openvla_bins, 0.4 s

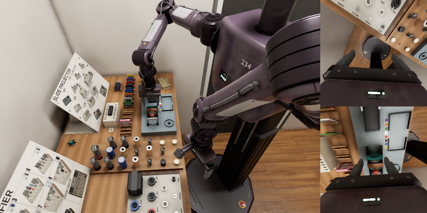R -50 -15 1047, 4 69 72, 100 -6 0, 63. L 136 206 716, 5 69 72, -47 -63 62, 110. Base. Camera 864, -4 -69 -73

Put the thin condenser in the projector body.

78 140 108 127 128 128 152 128 128 128 128 128 128 255 128 128 128
